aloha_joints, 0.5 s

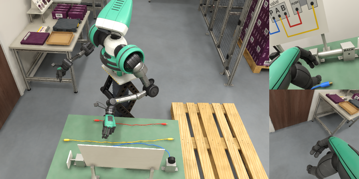R joints 6 41 -25 125 6 -115 130, 381 -294 137, 31 9 -95, -7 -99 -12, 27, tips 15 26 125, 24 68 126, 6 68 125, -10 40 66, -21 39 60. L joints -30 15 7 131 -33 -68 87, 351 397 119, 45 14 -88, -30 -91 -29, 26, tips 15 -26 124, 24 -68 125, 6 -67 126, -10 -41 66, -22 -39 60. Torso joints 408. Base. Camera 769 1290 1380, -45 -61 -66, -82 57 3
[-0.531, 0.262, 0.118, 2.281, -0.568, -1.183, 1.517, 0.28, 0.015, -0.026, 0.124, 0.024, -0.068, 0.125, 0.006, -0.067, 0.126, -0.010, -0.041, 0.066, -0.022, -0.039, 0.060, 0.102, 0.722, -0.429, 2.189, 0.103, -2.001, 2.260, 0.28, 0.015, 0.026, 0.125, 0.024, 0.068, 0.126, 0.006, 0.068, 0.125, -0.010, 0.040, 0.066, -0.021, 0.039, 0.060, 0.408, 0.000, 0.000, 0.000]

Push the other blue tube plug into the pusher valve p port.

[-0.576, 0.301, 0.079, 2.173, -0.544, -1.123, 1.482, 0.28, 0.015, -0.026, 0.124, 0.024, -0.068, 0.125, 0.006, -0.067, 0.125, -0.010, -0.041, 0.066, -0.021, -0.039, 0.060, 0.100, 0.722, -0.429, 2.188, 0.102, -1.999, 2.261, 0.28, 0.015, 0.026, 0.125, 0.023, 0.068, 0.126, 0.006, 0.068, 0.125, -0.010, 0.040, 0.066, -0.021, 0.039, 0.060, 0.408, 0.000, 0.000, 0.000]
